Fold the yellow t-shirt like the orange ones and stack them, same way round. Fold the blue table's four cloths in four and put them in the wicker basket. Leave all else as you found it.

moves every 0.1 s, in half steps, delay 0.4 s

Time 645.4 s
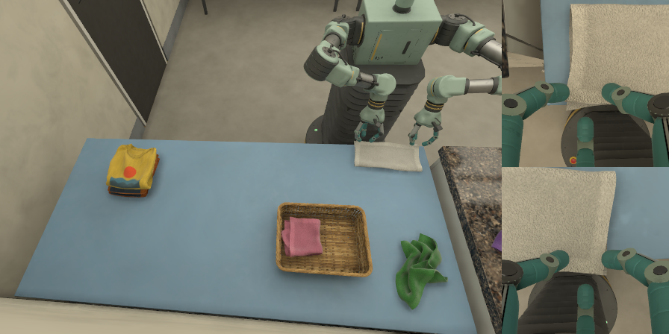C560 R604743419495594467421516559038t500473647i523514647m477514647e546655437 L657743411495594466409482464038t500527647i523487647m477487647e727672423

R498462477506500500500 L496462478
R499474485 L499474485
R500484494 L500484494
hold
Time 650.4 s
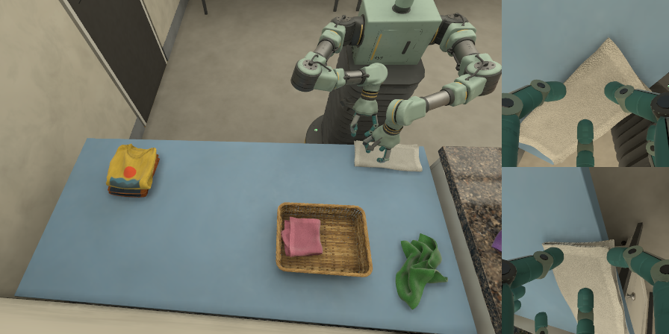C560 R597738423491590457582532548049t500467647i528516647m472517647e535669439 L606733392500600499409501542044t500530647i526485647m474485647e672664418

R506516504495518493500e512514493 L481514505503508501500
R508514504496516495500e516514492 L481516505504508499500
R508514504496516495500 L482516504
R510514503494514496500 L482516504502506499500
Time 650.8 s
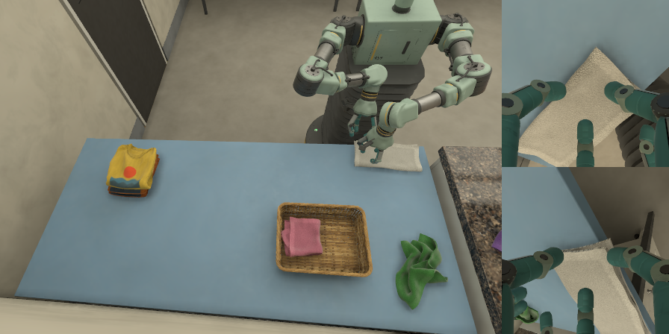C560 R597741424489588455591528531049t500467647i528516647m472517647e538673437 L601734393500600501414500551044t500530647i526485647m474485647e666665419

R508514504494514496500 L487516505503506501500
R508514504494514496500 L489516504503506501500
R508512504496512495500e509510495 L491514505503506501500
R507510502496510495500e511498496 L491512504
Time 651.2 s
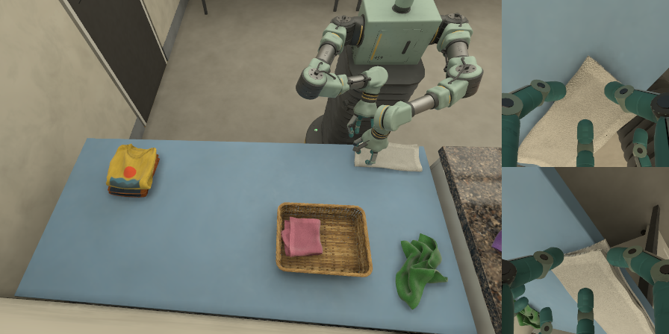C560 R598743424487588454594526522049t500467647i528516647m472517647e540675436 L598737393501600503416499554044t500530647i526485647m474485647e662668420

R505508502497508497500e511494496 L493510503502504499500
R505504502497506499500e507492495 L495506504
Re506500498 L499502503500502500500
hold
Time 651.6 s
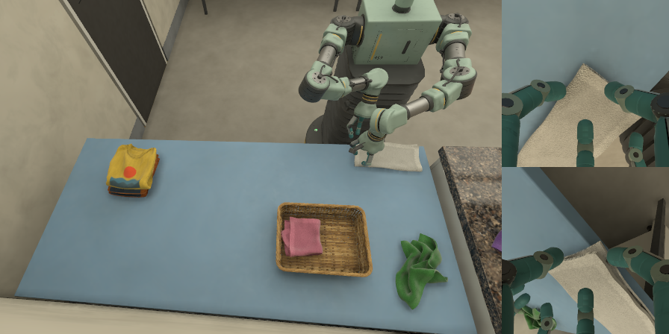C560 R599746425486587452596524514049t500467647i528516647m472517647e543677434 L596740394501600505418498557044t500530647i526485647m474485647e659670421

L503498503
R501498502
R501498502
R501502502 L503500503
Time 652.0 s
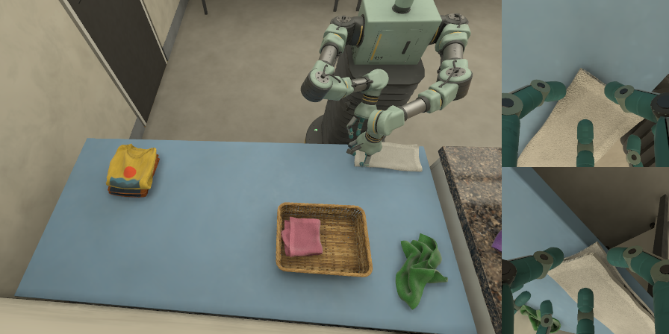C560 R599747424485586451597523511049t500467647i528516647m472517647e545676433 L594741394501600505418498558044t500530647i526485647m474485647e657672421

R503506501e500502500 L505504502
R504512499e504500499 L508512504
R505518496e507498497 L510516505
R507522495e507496495 L511522507501500502500
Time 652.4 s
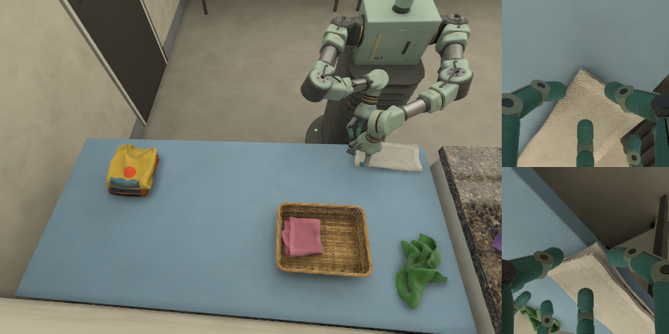C560 R599747424485586452597523511049t500467647i528516647m472517647e545676433 L594741394501600505418498558044t500530647i526485647m474485647e657672421

R504524494e509498496 L509524507
R504524494e509500496 L508526505
R504522494e509500496 L507524506
R504520494e509498496 L506524504
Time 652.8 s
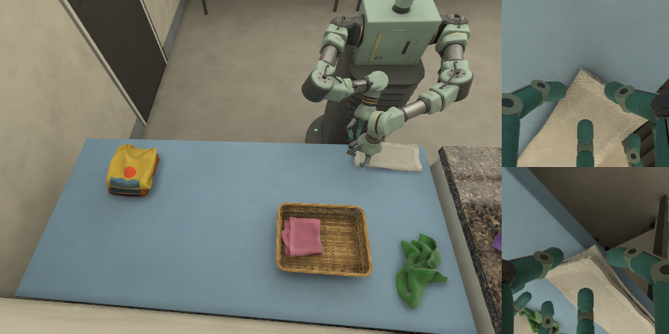C560 R600749424485586452597523511049t500467647i528516647m472517647e546676433 L595743394501600505418498558044t500530647i526485647m474485647e658673421

R504516494e507500497 L506524504
R504512494e504502499 L505522502
R503510497e497504499 L505518502
R501506497e498504501 L503512503
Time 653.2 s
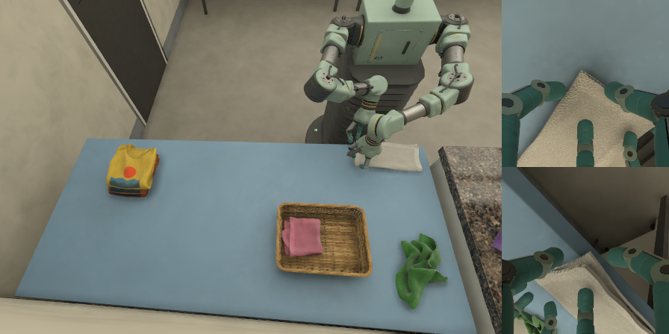C560 R600754423485586452597523511049t500467647i528516647m472517647e548676432 L596748395500600505418497558044t500530647i526485647m474485647e659675420

Rm499501500e496504501
hold
hold
hold
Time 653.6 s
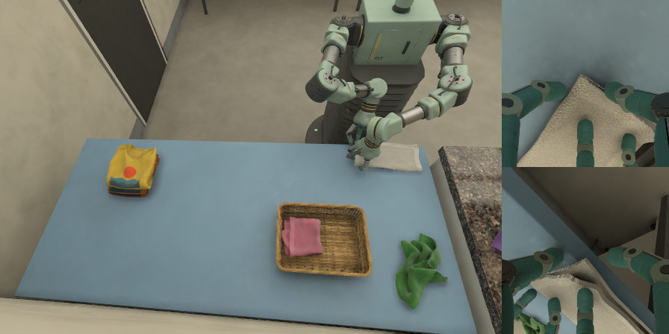C560 R600756422485586451597523511049t500467647i528516647m472516647e549675432 L597752395500600505418497558044t500530647i526485647m474485647e660678420

hold
Rm500502501
hold
L503496503
Rm501503501 L505496502
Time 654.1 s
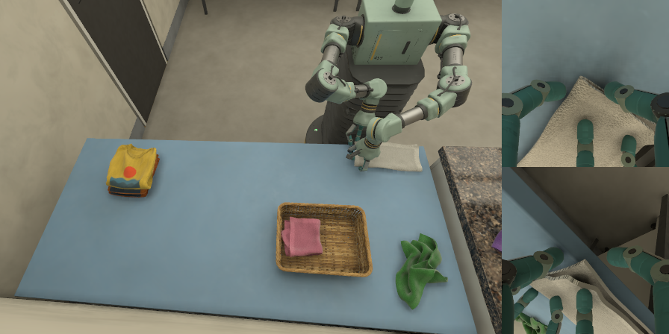C560 R600756421486586451597523511050t500467647i528516647m471516646e549675432 L597752395500600505418497558044t500530647i526485647m474485647e660679420

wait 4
Rm501503501
hold
L501500502
L501502502
Rm501504501 L501504502
L503506503
L503506503
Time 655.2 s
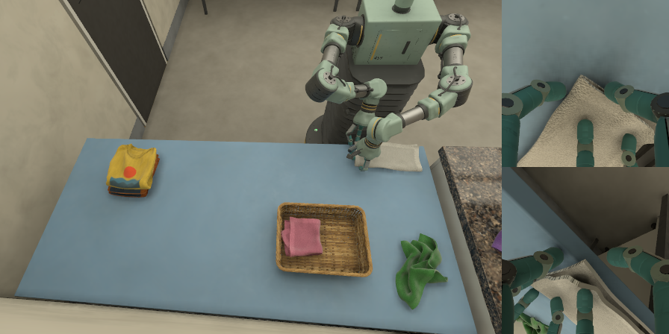C560 R600756421486586451597522511049t500467647i528516647m471516647e549675432 L597752395500600505418497558044t500530647i526485647m474485647e660678420

L503508503
R503502501 L503508501
hold
Lm499500500
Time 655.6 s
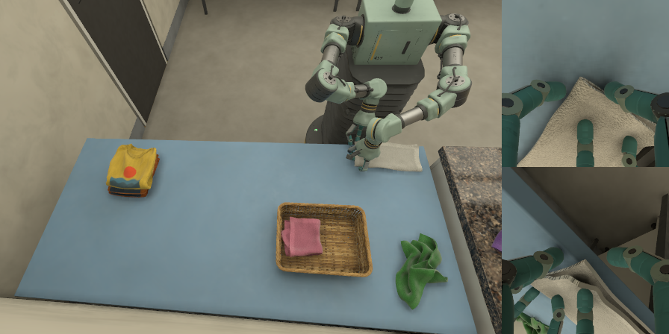C560 R600756421486586451597522511049t500467647i528516647m471516647e549675432 L597753395500600505418497558044t500530647i526485647m474485647e660679420

Rm501504500
hold
hold
Rt500505500i496497500m504499500 Lt500495500i496503500m502502501
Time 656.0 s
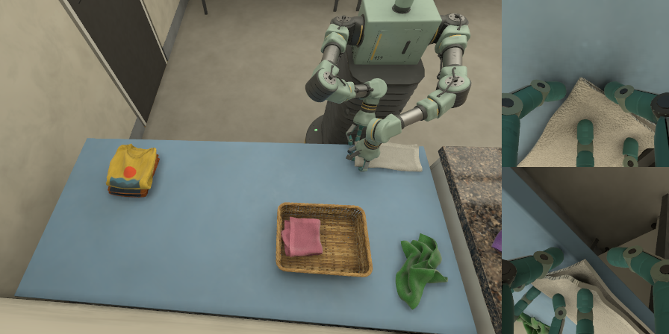C560 R600756421485586451597523511049t500467647i528516647m471516647e549675432 L597754395501600505418498558044t500530647i526485647m474485646e660680420

hold
R501500502t500505500i496497500m504498500 Lt500495500i496503500
Rt500505500i495497500m505499500 Lt500495500i495502500m503502501
Rt500505500i495498500m505499500 Lt500495500i495502500
Rt500505500i495498500m505499500 Lt500495500i495502500m503502501
Rt500505500i495497500m505499500 Lt500495500i495503500m504502501
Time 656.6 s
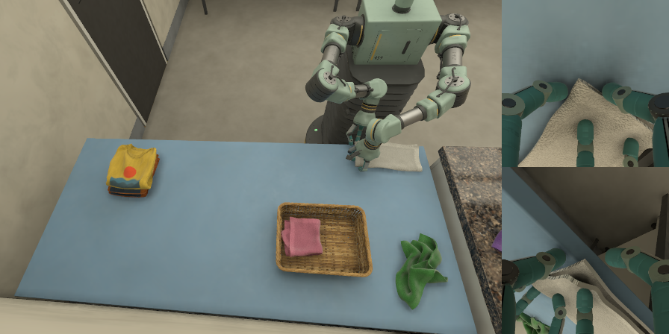C560 R601756421486586451597522511045t500471647i526515647m472515646e549675432 L597754395501600505418498558039t500527647i524487647m475486646e659680420

Rt500505500i495497500m506498500 Lt500495500i495503500m504502500
R501502502t500505500i495497500 Lt500495500i495503500m499499500
Rt500506500i495497500m506498500 Lt500495500i495503500
Rt500506499i495497499m507498499 Lt500494500i495503500
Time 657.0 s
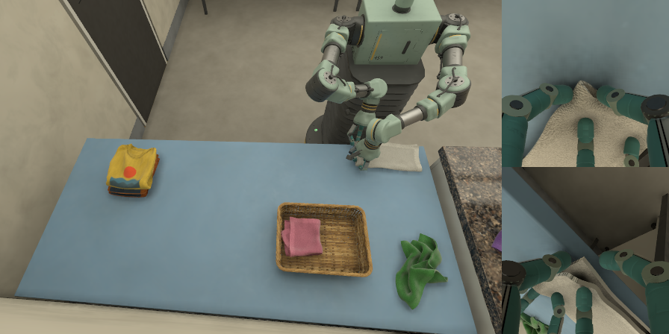C560 R601756421486586451597523511036t500476647i521512647m473514647e549675432 L597754395501600505418498558030t500521647i519489647m476487646e659680420

Rt500507499i495497500m507498499 Lt500494500i494504500
R501504502502500499500t500507499i495497500m507498499 Lt500494499i494504499
Rt500507499m503500499 Lt500493499i493505498
R501506504t500507499i495497500m502501499 Lt500497499m499499501
